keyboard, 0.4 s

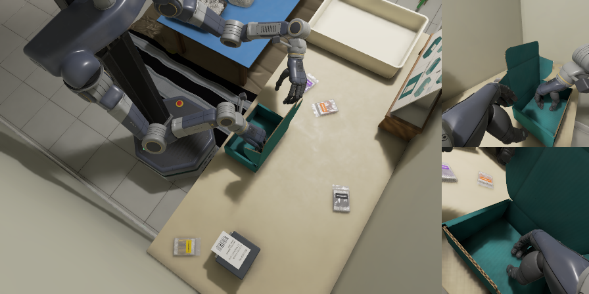R 56 1176 489, -2 99 10, 93 6 -37, 22, tips 15 28 124, 21 65 125, 4 64 124, -13 66 122, -28 68 109. L 160 1043 613, -42 83 -37, -37 21 90, 60, tips 15 -9 124, 21 -84 125, 4 -84 125, -12 -85 122, -28 -87 109. Base. Camera 1194, -7 93 36, 100 7 0

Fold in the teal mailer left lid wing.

R> f8 middle -1 0 1 L> d54 w7 k4 q14 j10
